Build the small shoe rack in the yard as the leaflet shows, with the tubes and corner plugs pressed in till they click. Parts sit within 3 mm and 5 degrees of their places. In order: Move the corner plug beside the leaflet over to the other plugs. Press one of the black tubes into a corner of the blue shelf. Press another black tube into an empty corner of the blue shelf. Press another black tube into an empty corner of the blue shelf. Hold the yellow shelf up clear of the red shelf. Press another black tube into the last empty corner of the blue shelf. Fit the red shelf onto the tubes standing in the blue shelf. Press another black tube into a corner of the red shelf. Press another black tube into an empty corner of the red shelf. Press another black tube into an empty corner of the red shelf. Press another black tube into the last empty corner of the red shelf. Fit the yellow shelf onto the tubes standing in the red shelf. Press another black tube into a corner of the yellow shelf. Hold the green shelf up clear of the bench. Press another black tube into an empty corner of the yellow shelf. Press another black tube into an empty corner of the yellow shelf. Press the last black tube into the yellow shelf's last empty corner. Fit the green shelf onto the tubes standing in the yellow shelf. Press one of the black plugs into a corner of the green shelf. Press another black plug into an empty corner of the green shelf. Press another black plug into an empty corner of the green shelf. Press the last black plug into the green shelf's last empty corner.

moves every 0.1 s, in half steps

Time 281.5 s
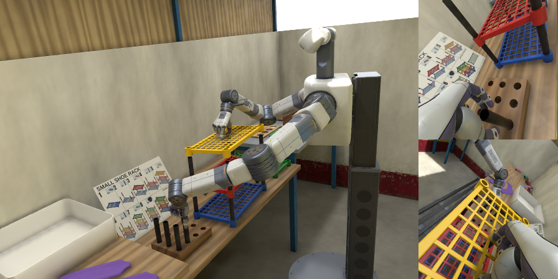C517 R510621631500600501450501413034t515511624i515575625m506545563r490543556l478542551e572612700 L460675540500600500518501402035t515478624i524429625m507428625r490460566l478460559e535599497

hold
hold
R500512500
R500524500
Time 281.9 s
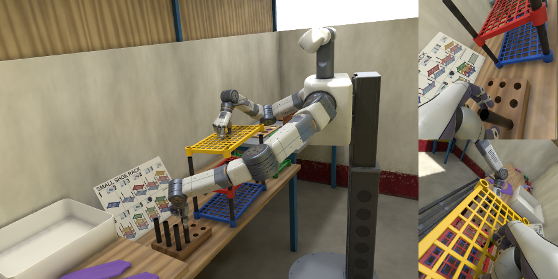C517 R510621631500600501450501413034t515511624i515575625m506545563r490543556l478542551e573612701 L460675540500600500518501402035t515478624i524429625m507428625r490460566l478460559e535599497

R501532501
R501530501501498501500
R500528500
R501526499
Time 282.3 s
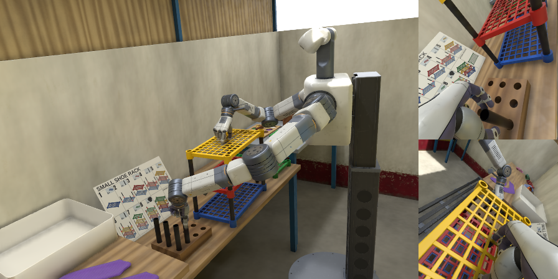C517 R510627631500600501451501413034t515511624i515575625m506545563r490543556l478542551e575615701 L460675540500600500518501402035t515478624i524429625m507428625r490460566l478460559e535599497

R500516500
hold
L500500500
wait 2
R500502500t500509500i501492499 L497502500t500495500i500504500m500504500
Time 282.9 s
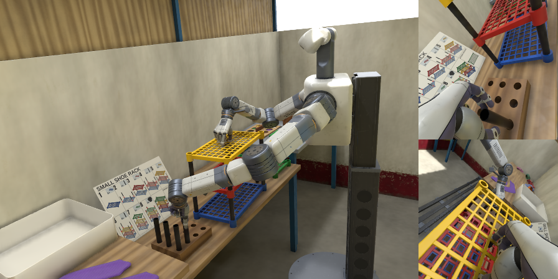C517 R510629631500600501451501413034t515511624i515575625m506545563r490543556l478542551e575616701 L460675540500600500518501402034t515478624i524429625m507428625r490460566l478460559e535599497

Rt499500500i500499500 L497506500
Rt500498500i500502500 Lt500495500i500504500m500504500
R500502500t500496500i500504500 Lt500496500i500504500m500504500
Rt500491500i500513500m500499503r500499502l500499501 Lt500496500i500504500m500504500
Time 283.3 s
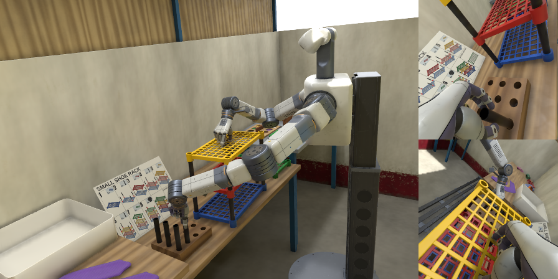C517 R510629631500600501451501413038t515508624i515578625m506545563r490543556l478542551e575616701 L460676540500600501518501402024t515472624i524434625m507433625r490460566l478460559e534600497

R500502500t500488500i500517500m500499507r500496504l501498505 Lt500496500i500504500m500504500
Rt500494500i500513500m500498507r500499505l500499503 Lt500496500i500504500m500504500
R500496500t500499500i500504500m500499507r500499503l501498504 L500496500t500496500i500505500m500504500
R500476500t500503500m500500505r500501504l501498503 L500474500t500501500i499500500m500504500
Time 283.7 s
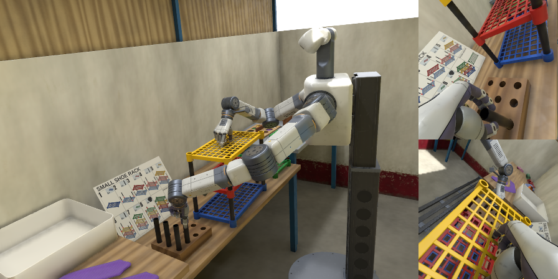C517 R510629632500600501451501413053t515500624i515592625m506543570r490541560l478540555e575616701 L460676540500600500518501402017t515470625i524437626m507438625r490460566l478460559e534599497

R500452500 L500448500t500498499i499501500m500501500e502468482
R503430509500502500500t500501500m500501502r500501503l500500502 L501418501t501489497i499504499m500503499r500500499l501500499
R509424524500506500500r500500502 L505402509t502481494i499509497m499505497r500500497l501500497
R520436556500516500500l500500501 L512390524t501483495i499508497m499506497
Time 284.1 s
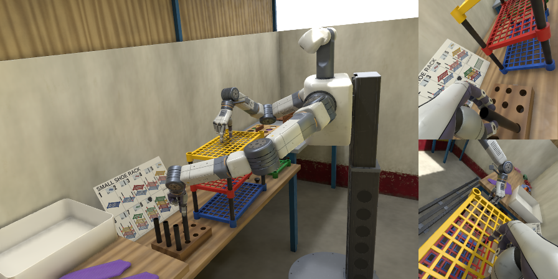C517 R510618633500600501449501414052t515501624i515592625m506544574r490542564l478539558e573611702 L460663540500600501519501402015t515468624i524438626m506439625r490460565l479460558e536592493

R530456584500526500500r500499501l500500501 L516386540499498499500i499509497m499507497r500500497
R536468604499530499500r500499501 L520384550499496499500r500500497l500500498
R538472613499532499500 L521384554500494500500l500500498e509458483
R538474613500532500500r500499501 L523388553501494499500t502484495r500500497l500500498e502456490
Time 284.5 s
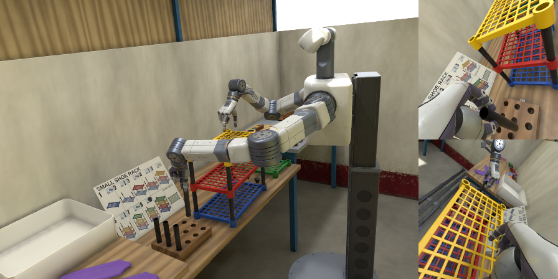C517 R518610654500600500432500426052t515501624i515592625m506544574r490540565l478539559e582608714 L464638550500600500521500402014t515468624i524438625m506439625r491460561l479460555e538585489

R540476611501532499500r500500501 L523388553501496499500r499500497l500499498
R538480610501534499500 L523386553500496500500
R538488613500536500500 L523386553500496500500i498509497r500499498l500499498
R538504613500536500500 L523388553500494500500
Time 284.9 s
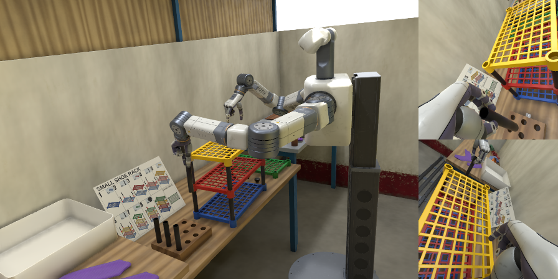C517 R524607673500600501419500442052t515501624i515592625m506544574r490540566l478539559e598606725 L468618559500600500524500403014t515467624i524438625m506439625r490460558l478459553e537577488

R538516613500536500500 L523388556
R537532608501538499500 L523388556501496499500r499499499l500499499
R536548604501538499500 L521388557501496499500e477458528
R533564596500538500500 L525396564499494499500t501483495i498510497m500507497
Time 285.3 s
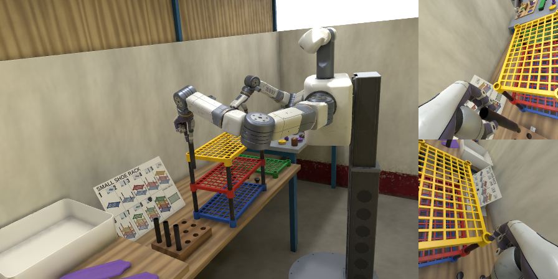C517 R532614697501600500406501467052t515501624i515592625m506544574r490540566l478539559e618605733 L473594571500600501527501404014t515467624i524438625m506439625r490459557l478458551e533571492

R529576588500536500500 L531408579500494500500r500499499
R526588580500536500500 L536432596500494500500t502483494
R522594573501534501500 L538456607t502482494m500508497r500498499
R522598567501532501500 L540480617500496500500e466472560
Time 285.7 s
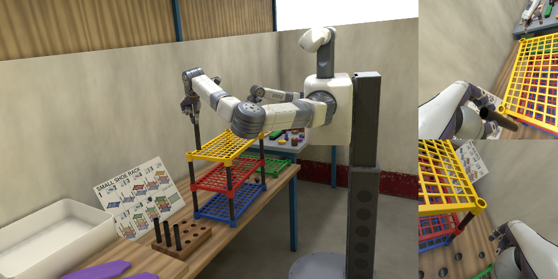C517 R537631712500600500401500490052t515501624i515592625m506544574r490540566l478539559e637603734 L480582590500600500531500405014t515467624i524438626m506439625r490457556l478458551e527564501

R522598567500532500500 L539496620500494500500i499511496e467472564
R524598566500532500500 L542502620500494500500
R524598566500532500500 L542504620
R522600564501532501500 L541508618500496500500
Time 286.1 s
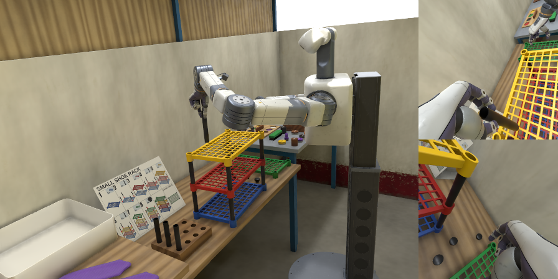C517 R541647723500600500400500508052t515501624i515592625m506544574r490540566l478539559e647601734 L487582611500600500534500406014t515467624i525438625m506439625r490457556l478458551e521560515

R521602566501532501500 L541508621501494499500e472482590
R521600566500532500500 L539506620e479476589
R524598566501532499500 L541506621501496501500
R524598566501534499500 L541506621501496501500
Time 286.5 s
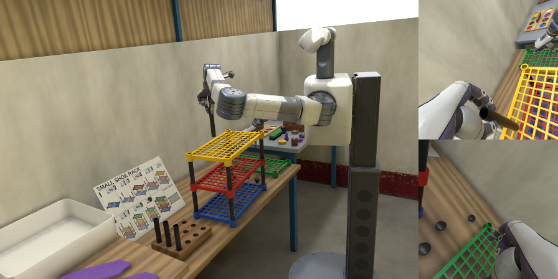C517 R546669738501600500405501532052t515501624i515592625m506544574r490540566l478539559e651606731 L496583637500600500537500407014t515467624i525438625m506439625r490457556l478458551e516556533

R522598564501532501500 L542506620500494500500
R522598564501532501500 L541506621500494500500
R521592560501530501500 L542506620e507484612
R517576550500526500500 L541506621501496501500e516482612
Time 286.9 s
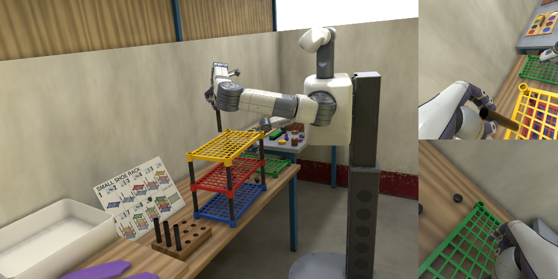C517 R550686748500600500413500550052t515501624i515592625m506544574r490540566l478539559e651616726 L503584658501600500540500408014t515467624i525438625m506439625r490457556l478458551e516553554

R512554536500518500500 L541504618501496501500e523484611
R507528519 L540506617501494501500t502480493i497511496m500509496e530492615
L540506611i497512496e535496610
L533506593500496500500e537494591
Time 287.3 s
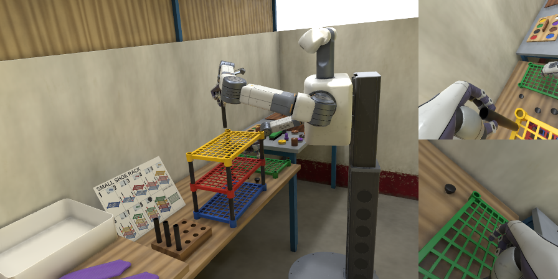C517 R552693753500600500417500556052t515501624i515592625m506544574r490540566l478539559e650620724 L512586683500600500543500410014t515467624i524438625m506439625r490457556l478458551e521551576

L524502568e531498567
L512500536
hold
hold
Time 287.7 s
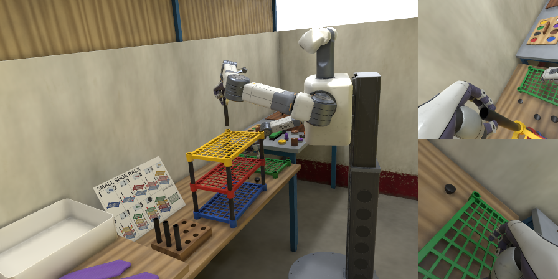C517 R552693753500600500417500556052t515501624i515592625m506544574r490540566l478539559e650620724 L514586690500600500543500410014t515467624i524438625m506439625r490457556l478458551e525551586

hold
hold
L501514499504500502500
L500526497507500502500
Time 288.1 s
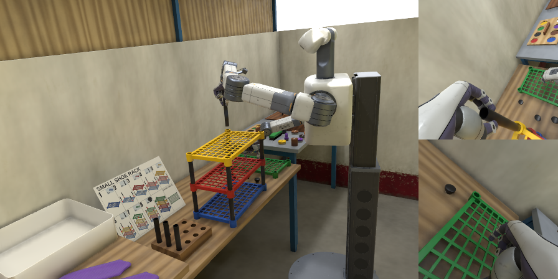C517 R552693753500600500417500556052t515501624i515592625m506544574r490540566l478539559e650620724 L514587689499600501543501410014t515467624i524438625m506439625r490457556l478458551e525551585

L499530496
L499524499
L500524500
L501526501
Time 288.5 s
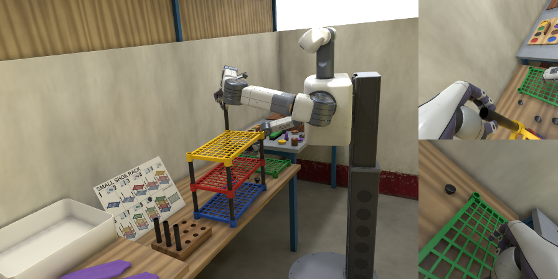C517 R552693753500600500417500556052t515501624i515592625m506544574r490540566l478539559e650620724 L514592689499600503543503410014t515467624i524438625m506439625r490457556l478458551e523554583

L500518500
L501508499
hold
hold
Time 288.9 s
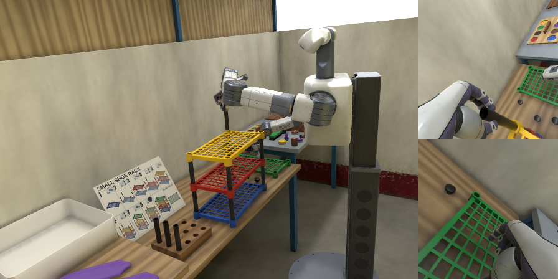C517 R552693753500600500417500556052t515501624i515592625m506544574r490540566l478539559e650620724 L514594689499600503543503410014t515467624i524438625m506439625r490457556l478458551e523555583

hold
R498522504500502500500 L499512501503500503500t501490497i499506498m500505498
R498542507 L500526500508500506500t501500500i500501500m500501500
R498552504 L500554500517500509500t500502500i500498500m500498500e482526473
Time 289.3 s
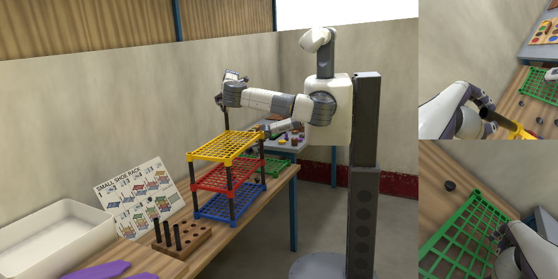C517 R552698754500600500418500557052t515501624i515592625m506544574r490540566l478539559e649623723 L514596689497600507543508410016t515469624i524438625m506439625r490457556l478458551e522556582

R500544503 L500578497521500510500t500504500i500496500m500496500e478538466
R500538500 L501586499i500496500m500495500e484544477
R500534500 L503572497m500497500e492536494
R500520500 L503556497499500499500t500502500i500499500r500502503l501502502e497526503
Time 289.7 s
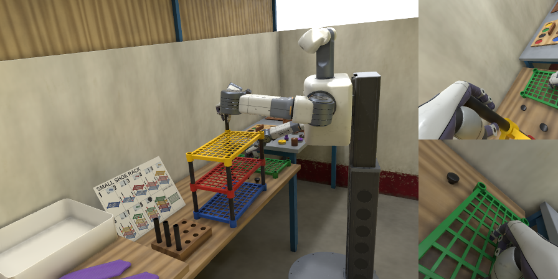C517 R552705754500600500418500557052t515501624i515592625m506544574r490540566l478539559e646626720 L514609690493599516543517411023t515472624i524433626m506434625r490457556l478458551e519563578

L503552494494500497500t500501500l501502503
R499502501 L499554496492500497500r500502503
hold
R496506501 Lr500500502l500500501
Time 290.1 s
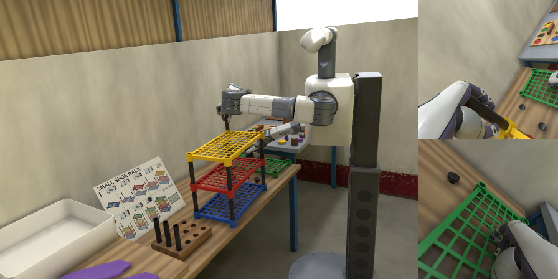C517 R552705754500600500418500557052t515501624i515592625m506544574r490540566l478539559e646627720 L515610689494599515543516411024t515472624i524433625m506434625r490459559l479460554e519564578

Li500501500l500500501
Ll500500501
Li499501500
hold
R494506506
hold
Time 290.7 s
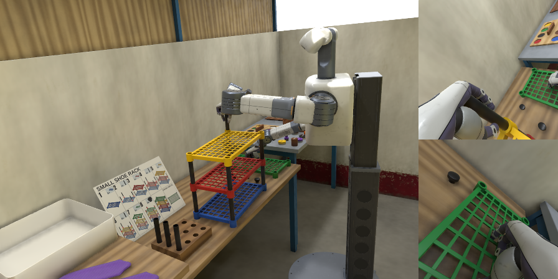C517 R552705754500600500418500557052t515501624i515592625m506544574r490540566l478539559e646627720 L515610689494599515543516411023t515472624i523434625m506434625r490459561l478460555e519564578

R494506506 Li500499500
hold
Li501499500
hold
L499550499t500495500m500505500r500501505l501501504
L499538499497500500500
L497524500499500501500
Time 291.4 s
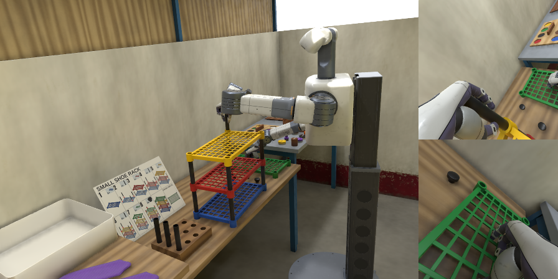C517 R552705754500600500418500557052t515501624i515592625m506544574r490540566l478539559e646627720 L515610689494599515543516411020t515470624i524433625m506437625r490460564l479461558e519564578

L497512500t501500500i500501500m500501500
L497502500501500501500t501495498i499503499m500503498
L497498500t501489497i499506499m500505498r500500497l500499498
L499496501t501485495i499506498m500507497l501500497
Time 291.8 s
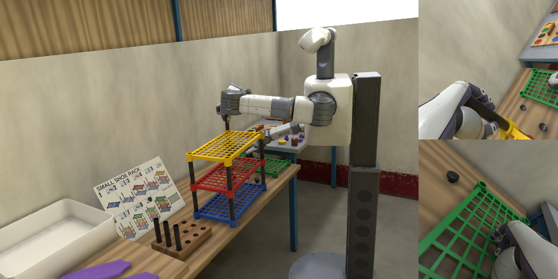C517 R551706754500600500418500557051t515501624i515592625m506544574r490540566l478539559e646627720 L514609689493599515543517411017t515469624i523436625m506438625r490460565l479461559e519564577

L500490500r500500497l501500497
Ri501501500 L500488500501500501500r500500497l501499498
Lt501486496l500500498
Lr500500497l500500498
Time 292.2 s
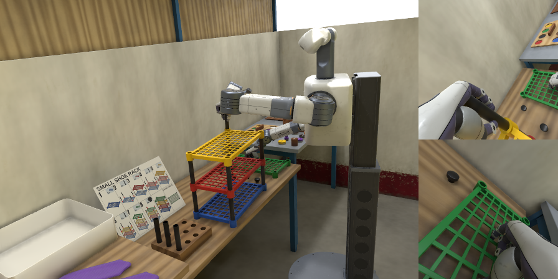C517 R551706754500600500418500557051t515501624i515592625m506544574r490540566l478539559e646627720 L514608689493599515543517411016t515468624i523437624m507439625r490460561l479460555e519563577

Lr500500497l500500498
hold
Rt500503500i500497500 Lt500488497i500503500r500500498l500500498
Rt500505500i499494500 L500504500t500494499i500501500m500503499r500500499l501500500
R500500500t500505500 L500510500t500501500i500499500m500499500r500500501l500500501
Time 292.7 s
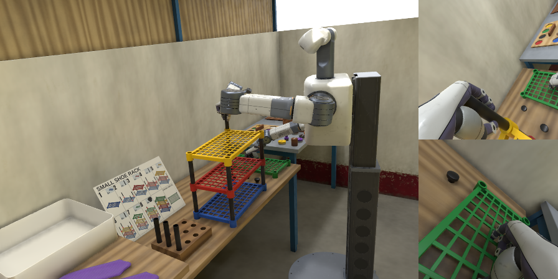C517 R551706754500600500418500557048t515504624i515589625m506544574r490540566l478539559e646627720 L514608689493599516543517411016t515468624i524437625m507439625r490460558l479460553e519563577

Rt500505500i500494500 L500512500t500502500i500497500m500497500
Rt500505500i500494500 Lt500504500i500495500m500495500
R500502500t500505500i500495500 L500484500497500500500t500508499i500491500m500491500r500500502l500500502
Rt500504500i500495500 L499460501494500497500i500490500r500499503l500500503e508468509
